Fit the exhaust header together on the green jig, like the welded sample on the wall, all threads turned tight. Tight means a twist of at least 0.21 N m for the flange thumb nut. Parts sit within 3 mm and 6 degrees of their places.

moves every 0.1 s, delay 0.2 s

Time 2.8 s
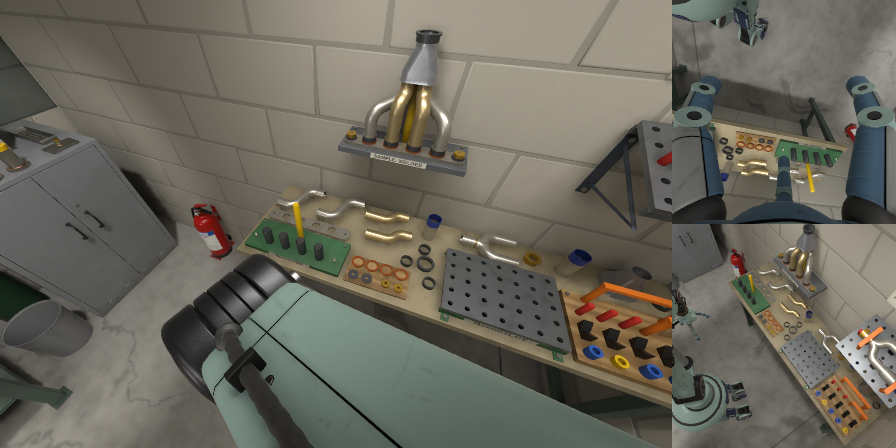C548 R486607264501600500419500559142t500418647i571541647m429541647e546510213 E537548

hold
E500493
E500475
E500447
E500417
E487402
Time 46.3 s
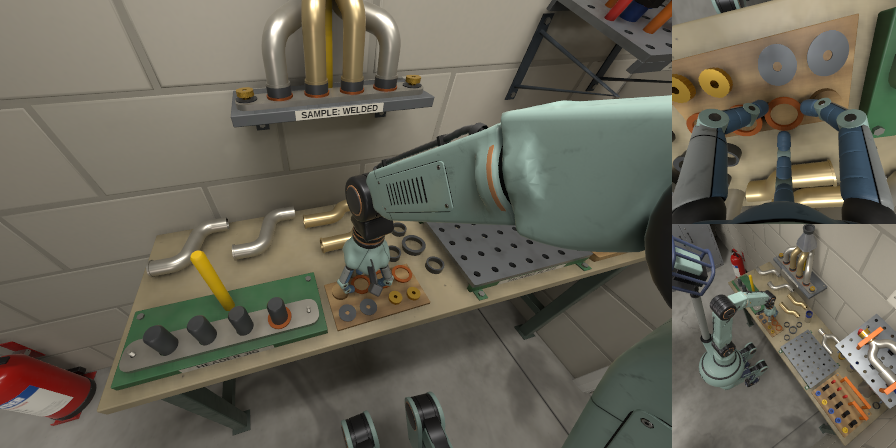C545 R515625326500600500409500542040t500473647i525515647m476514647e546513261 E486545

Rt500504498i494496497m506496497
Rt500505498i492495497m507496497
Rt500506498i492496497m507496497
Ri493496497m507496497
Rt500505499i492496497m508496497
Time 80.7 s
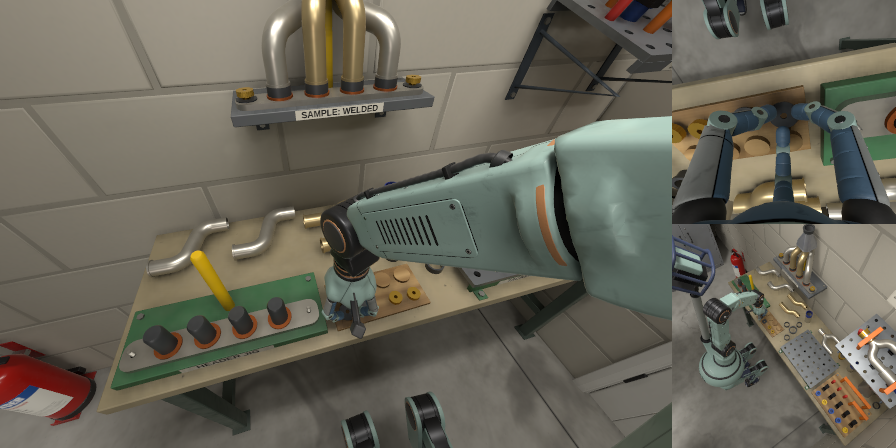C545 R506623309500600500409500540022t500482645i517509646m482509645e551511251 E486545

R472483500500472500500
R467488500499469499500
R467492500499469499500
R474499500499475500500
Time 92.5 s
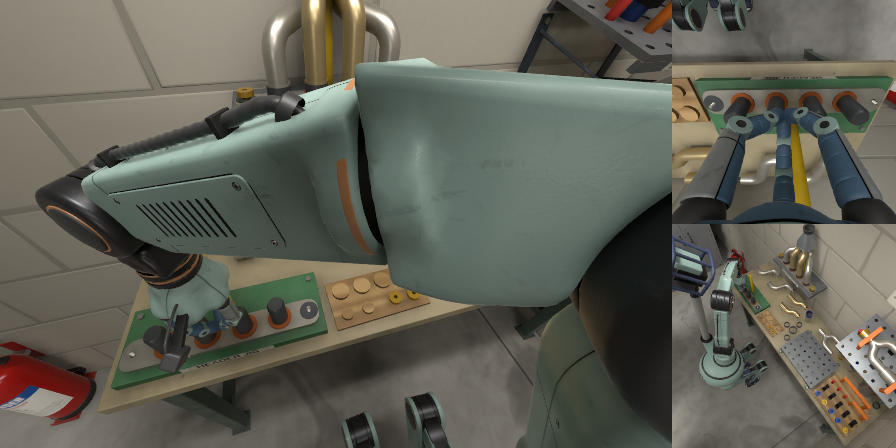C545 R454599292499600502404499526000t500493647i506504647m493504647e533516261 E486545

hold
hold
hold
hold
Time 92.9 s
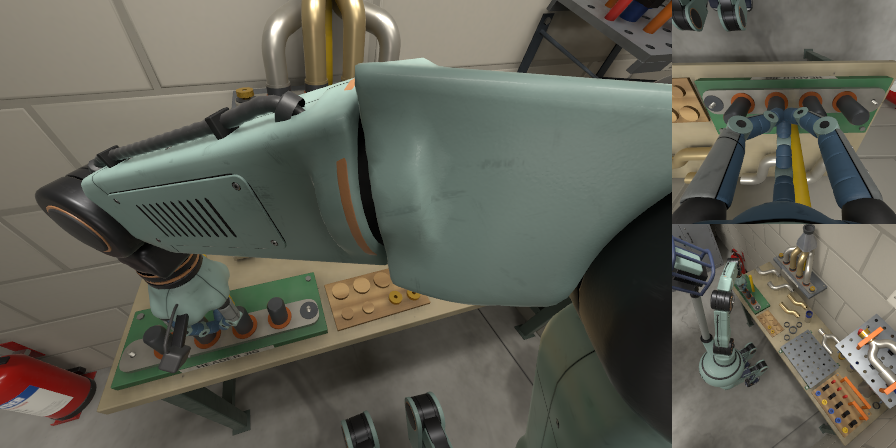C545 R454599292499600502404499526000t500493647i506504647m493504647e533516261 E486545

Rt500504498
Rm506497497
hold
Ri494497497
B498500500
B489499500
B475499500
B460498501
B450497501
B444497501
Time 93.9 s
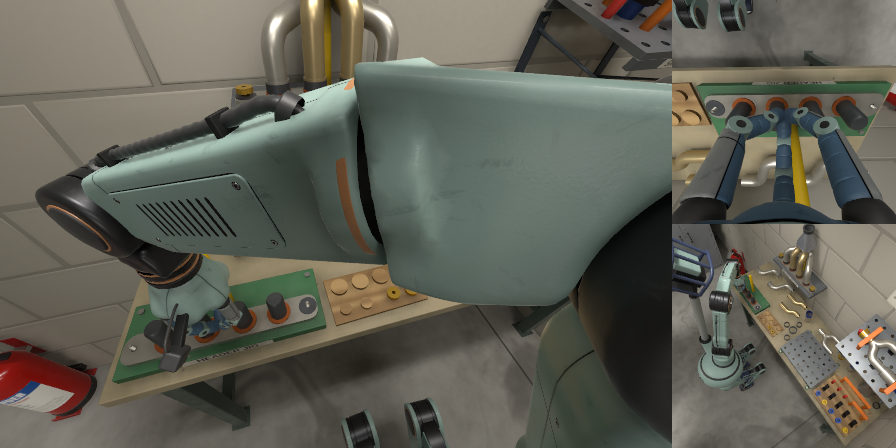C545 R454599291499600502404499526000t500493647i506504647m493504647e534516258 E486545

Rm505496497 B444497501
B448497501
B457498500
B469498500
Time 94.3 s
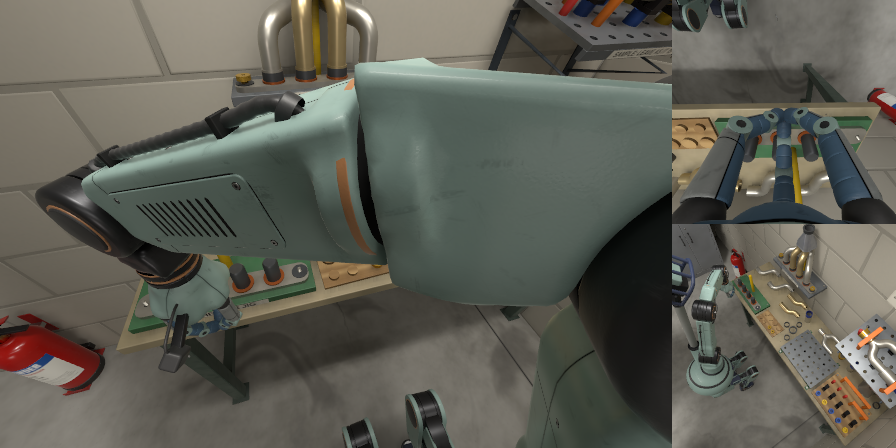C545 R454599292499600502404499526000t500493647i506504647m493504647e534516259 E486545

B484499500
hold
hold
hold
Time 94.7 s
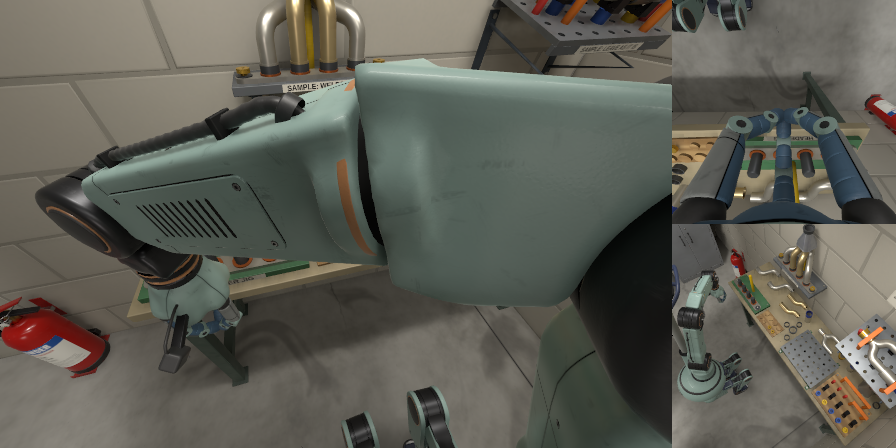C545 R453599292499600502404498526000t500493647i506504647m493504647e533516262 E486545

hold
hold
hold
R500501500
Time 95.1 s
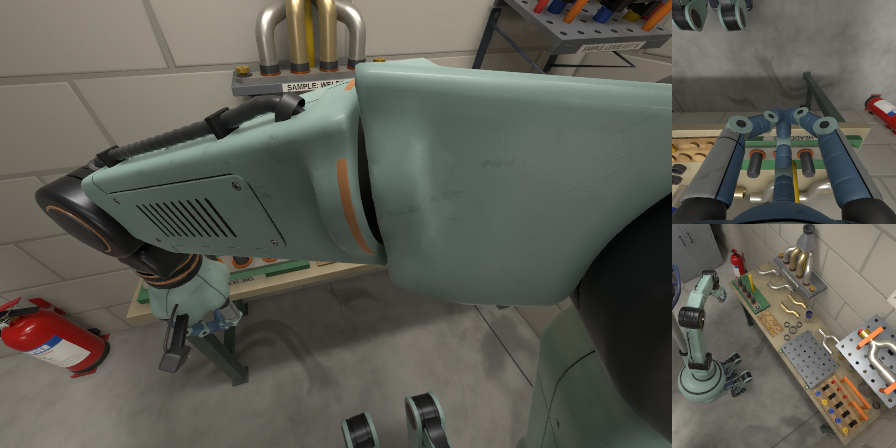C545 R454599292499600502404499526000t500493647i506504647m493504647e533516261 E486545

R500505500e500505501
R500512501e500511502
R500515501e500514503
R500513500e500511502
R500507499e500506500
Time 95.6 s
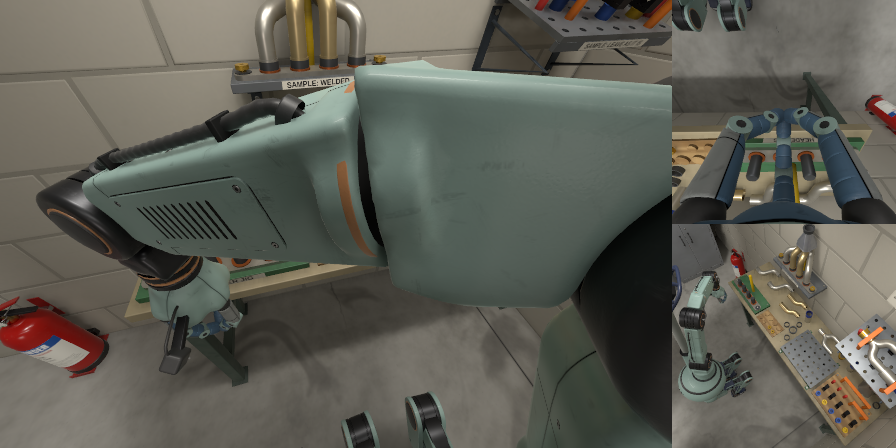C545 R454599291499600502404499526000t500493647i506504647m493504647e533516261 E486545

hold
hold
Rt500503498m505497497
hold
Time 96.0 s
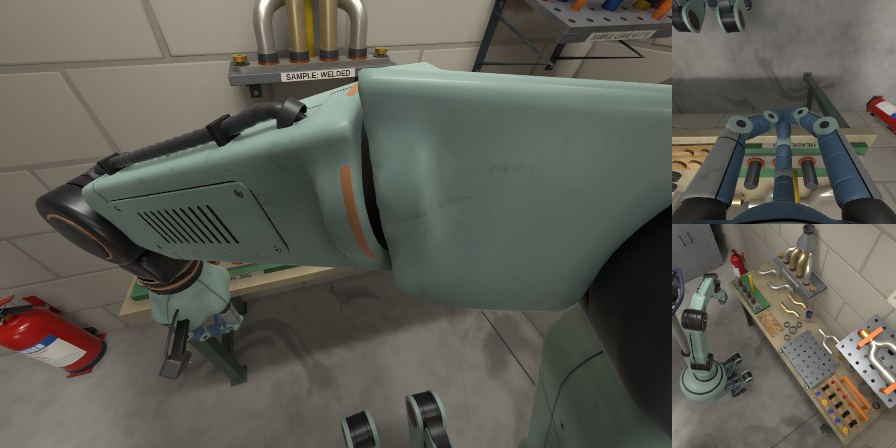C545 R454600290499600502404499526000t500492647i506504647m493503647e534515261 E486545

R500501500i495497497
R501507499500499500500t500497499i501501498m499500498
R501516497500497500500t500485500i513508500m487507500
R503530495500495500500t500481500i522513500m479513500
R504543494500493500500t500479500i521512500m480512500
R505551494500492500500i513508500m487508500
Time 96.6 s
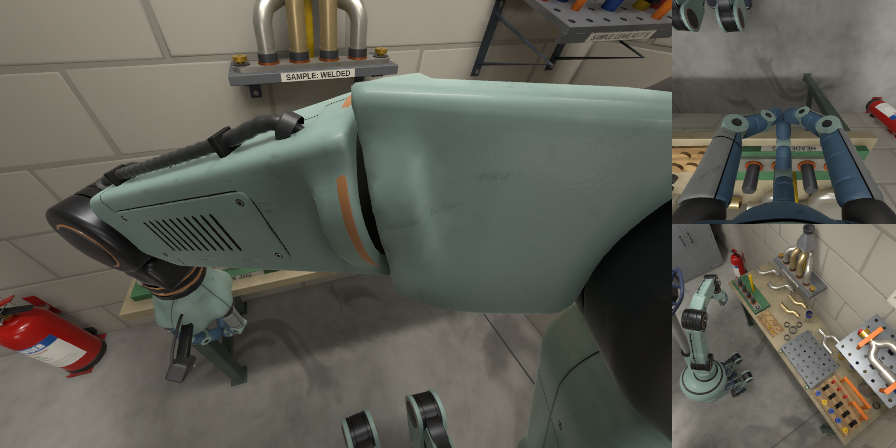C545 R454605290499600502403499523014t500483647i512507646m487506646e533516261 E486545

R506554493500491500500i506503500
R506554492500491500500t500498500i501501500m498501500
R505554492500491500500
R505554492500491500500
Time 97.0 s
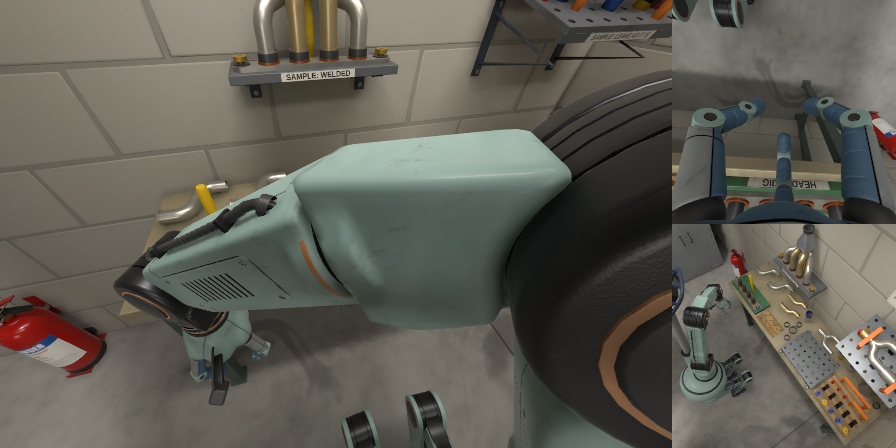C545 R457627286499600502401499511051t500467646i529517647m471516647e526519264 E486545

R506554492500491500500
R506554493500491500500
R505553493500492500500
R505554492500491500500
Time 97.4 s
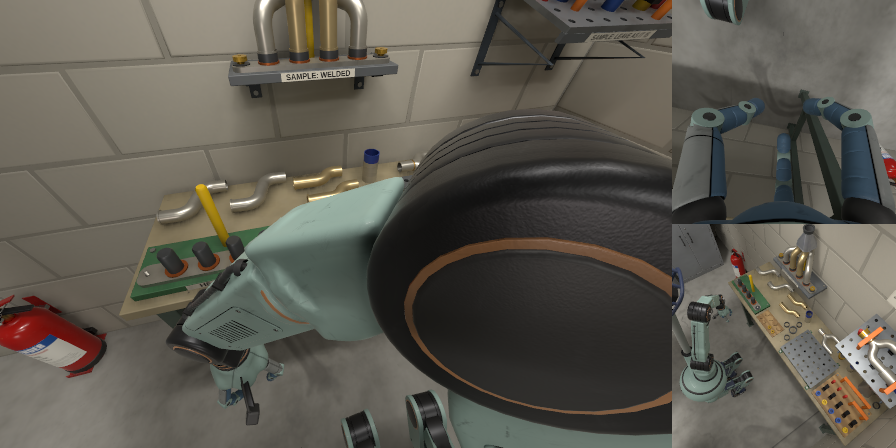C545 R459652283499600501400499497051t500466646i529517647m471516647e514525269 E486545

R506554492500491500500
R506554493501491501500
R506554493501491501500
R505550492500492500500
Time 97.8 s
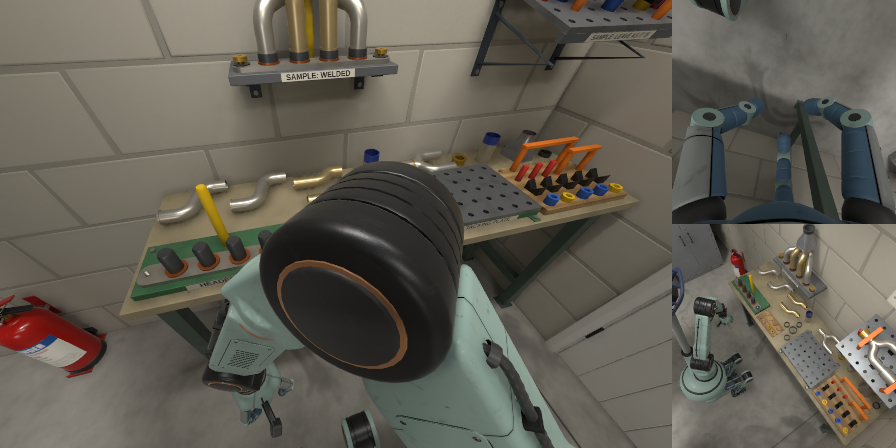C545 R462675279500600501401500483051t500466646i529517647m471516647e500538275 E486545

R504545493500493500500
R504540495500493500500
R504536496500494500500
R503532496501495500500
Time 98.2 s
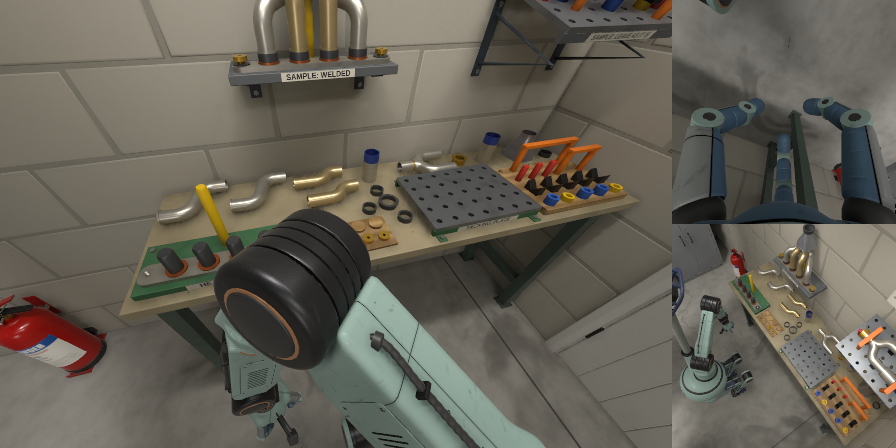C545 R464697276500600501404500471051t500466646i529517647m471516647e489553280 E486545

R503530496501495500500
R502530496500494501500
R502532496500494501500
R503536495500494500500
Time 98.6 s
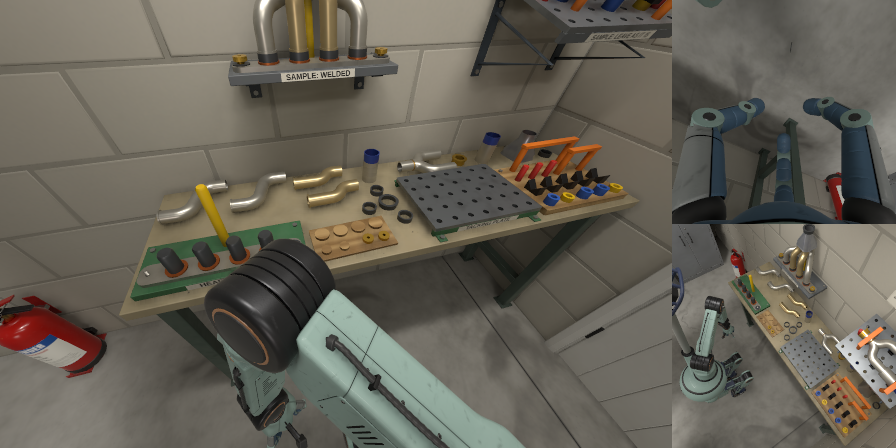C545 R466712274500600501407500464051t500466646i529517647m471516647e482566282 E486545

R503540495500494500500
R504546494500492500500
R505551493501491500500
R505553493501491500500
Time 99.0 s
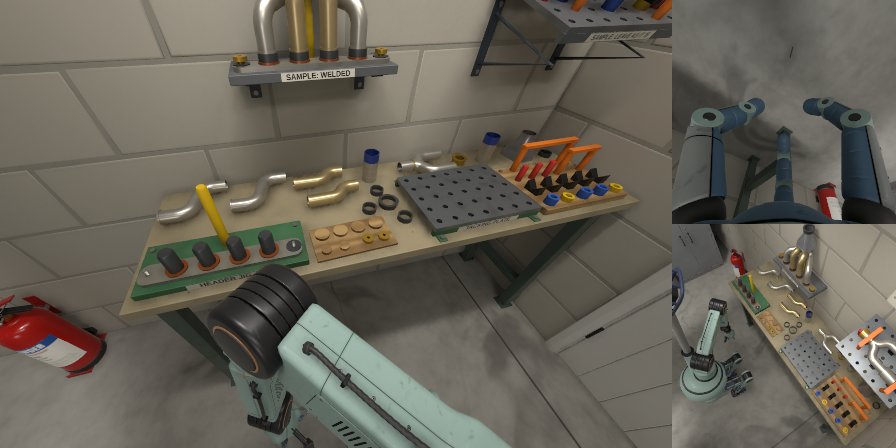C545 R467728272500600500411500455051t500466646i529517647m471516647e477583284 E486545

R505554493500491501500
R505554492500491501500
R505554492500491500500
R505553493500491500500
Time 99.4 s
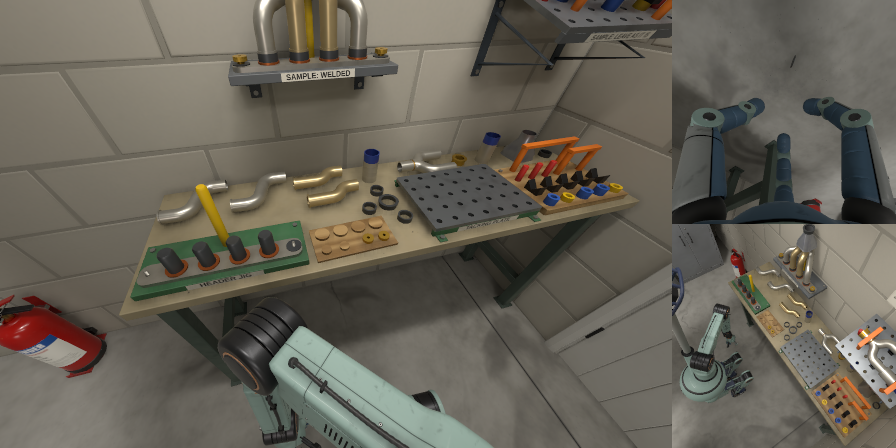C545 R470752268500600500418500443051t500466646i529517647m471516647e474607283 E486545

R505553493500491500500
R505551493500491500500
R505548493500492501500
R504538494500494501500
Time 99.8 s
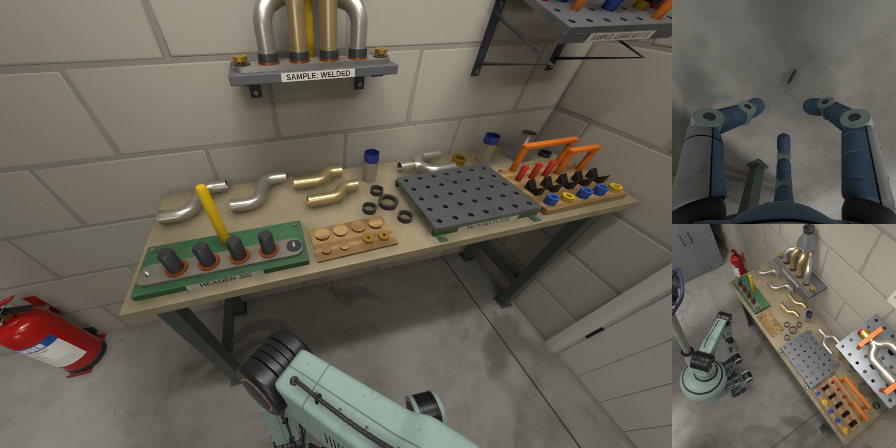C545 R472776265501600500427500432051t500466646i529517647m471516647e476630279 E486545

R502524497501496500500
R500511499
R499503500
hold
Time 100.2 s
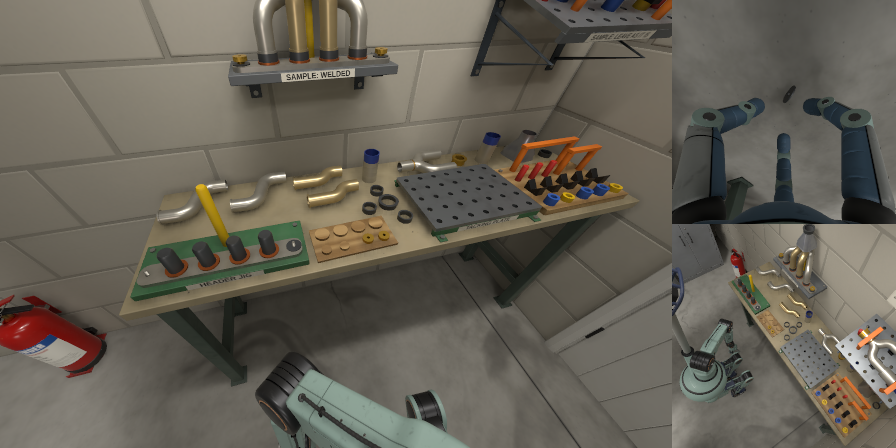C545 R474790263501600500432500426051t500466646i529517647m471516647e479642276 E486545

R500500500
hold
hold
R498504499500501500500t500505500i496497500m504498500
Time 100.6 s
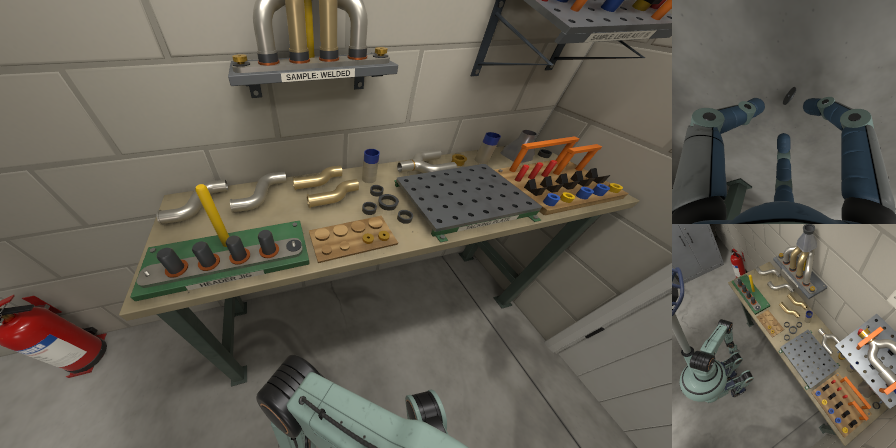C545 R474791263500600500432500426051t500466646i529517647m471516647e479642276 E486545

R496509497500504500500
R495516495500506500500t500505500i496497500m504498500
R494522494500507501500i497498499m503498499
R495524496500506501500t500505499i493496498m508496498
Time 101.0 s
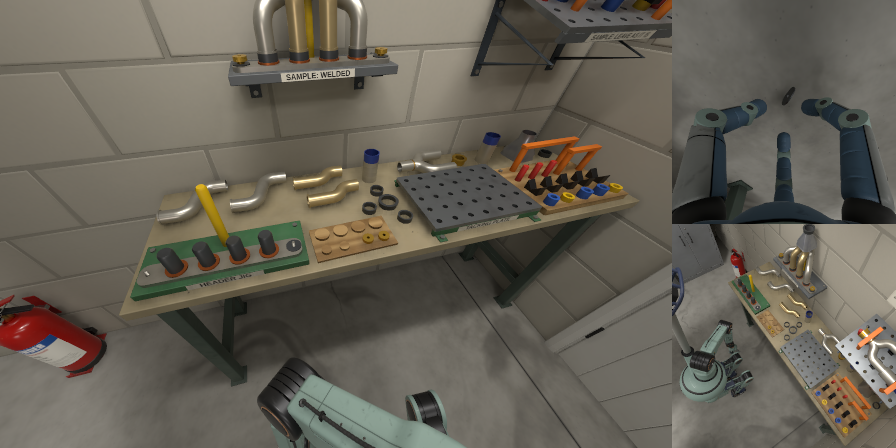C545 R472793262500600500429501429043t500471646i525515647m474515647e480646273 E486545

R496524498499504500500t500501499i498499499m502499499
R498522499t500504499i495497499m505497499
R499519500t500498501i503502501m497501501
R499514500
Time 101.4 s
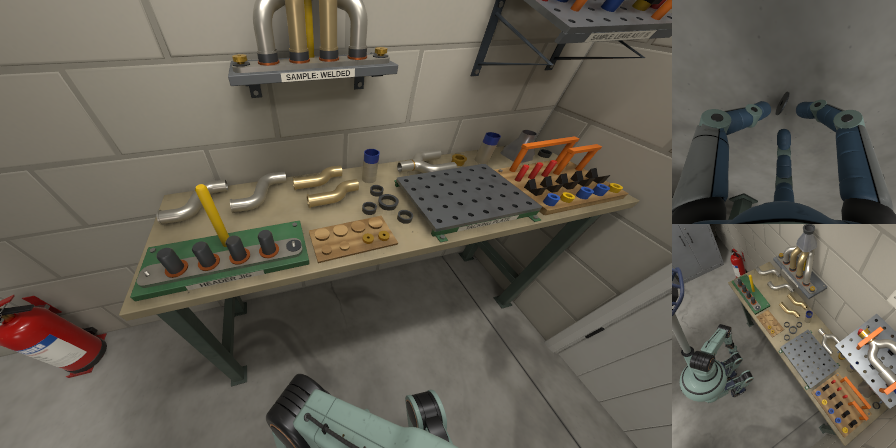C545 R471804260500600500424500435033t500474646i521512645m479512645e485657268 E486545

R499509500m497502501
hold
hold
hold
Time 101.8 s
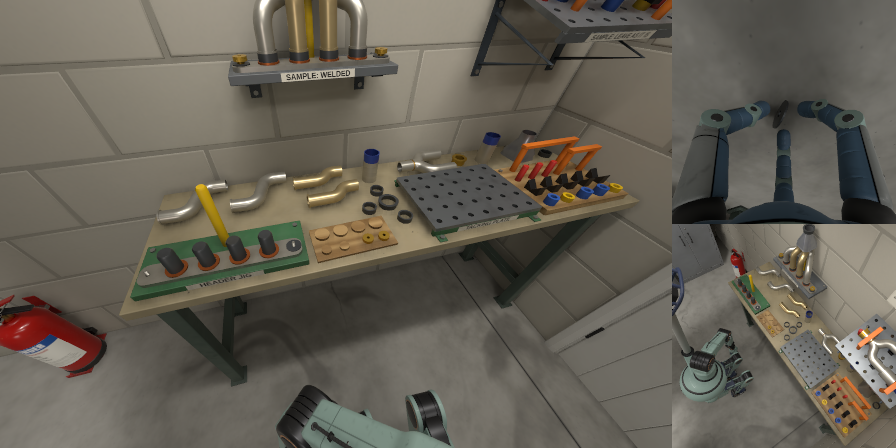C545 R471809260500600500424500434038t500473647i523514646m477513646e487661266 E486545

hold
hold
R500500501t500505500i497498500m504498500
hold
R500500501t500505500i497498500
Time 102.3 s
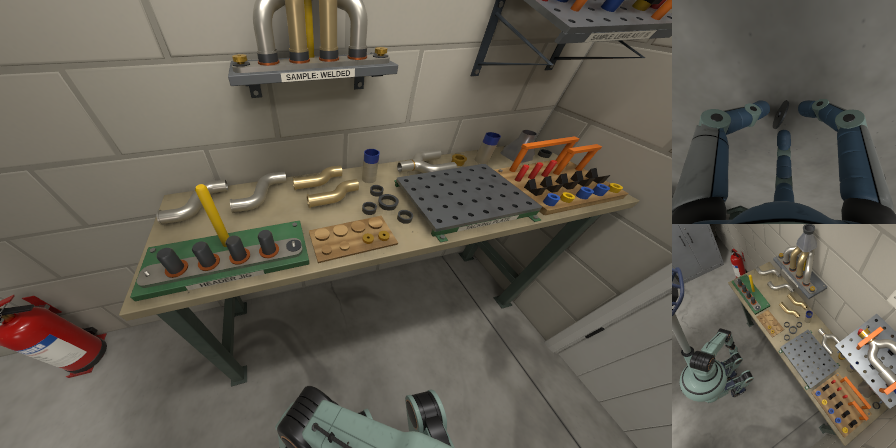C545 R471809260500600500424500434038t500473647i523514646m477513646e487661266 E486545

Rt500505500i497498500m504498500
Rt500505500i497498500
Rt500505500i497498500m504498500
Rt500505500i496498500m504498500
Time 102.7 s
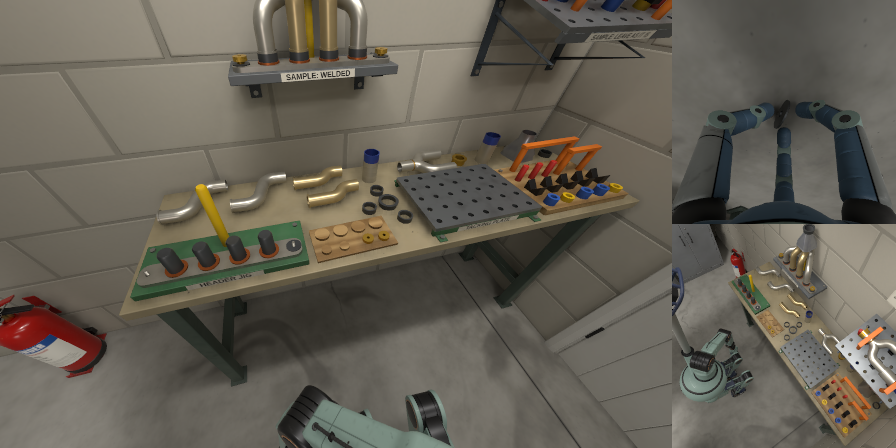C545 R471809260500600500424500434027t500480647i520511646m482511646e488661267 E486545

Rt500505500m504498500
Rt500505500i496498500m504498500
Rt500505500i496498500m504497500
Rt500505500i496498500m504497500
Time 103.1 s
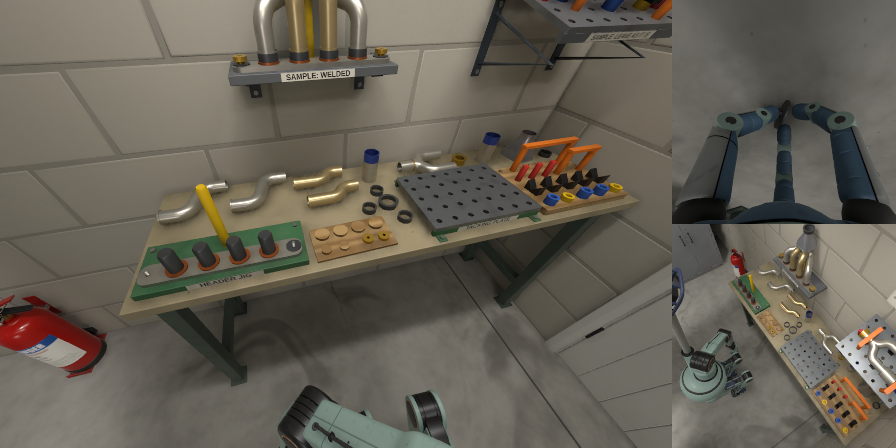C545 R471809260500600500424500434016t500486647i516509646m486509646e488661267 E486545

Rt500505500i496498500m504497500
Ri496498500m504497500
Rt500500499i496497500m500500499
Ri496497500m499500499
